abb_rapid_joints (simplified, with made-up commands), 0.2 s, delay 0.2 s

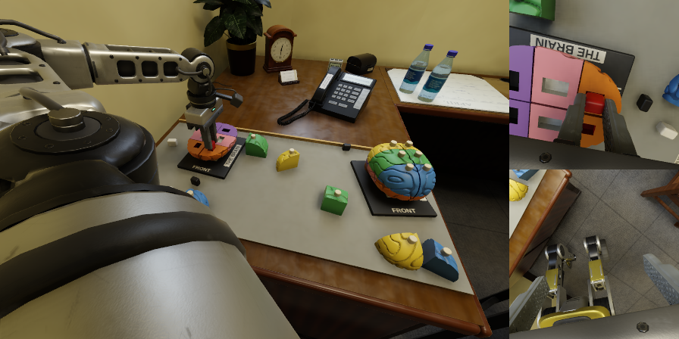R joints 136 48 -98 120 -50 98 -107, 299 -165 1103, 0 0 -100, 0 -100 0, 110. L joints 77 105 -90 104 -90 77 -56, 274 541 851, 0 0 -100, -81 -58 0, 21. Torso joints 356. Base. Head 54 45. Camera 87 66 1231, 41 58 -71, 81 -58 0
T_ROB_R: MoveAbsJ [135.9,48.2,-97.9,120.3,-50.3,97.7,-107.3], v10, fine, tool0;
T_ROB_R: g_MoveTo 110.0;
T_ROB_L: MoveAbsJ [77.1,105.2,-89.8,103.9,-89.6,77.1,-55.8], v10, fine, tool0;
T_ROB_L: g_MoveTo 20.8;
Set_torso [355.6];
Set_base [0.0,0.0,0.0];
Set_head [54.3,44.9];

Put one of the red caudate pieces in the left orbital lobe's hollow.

T_ROB_L: MoveAbsJ [76.4,104.8,-91.0,103.5,-89.9,75.2,-55.9], v30, fine, tool0;
T_ROB_L: g_MoveTo 0.0;
Set_base [-0.1,0.0,0.0];
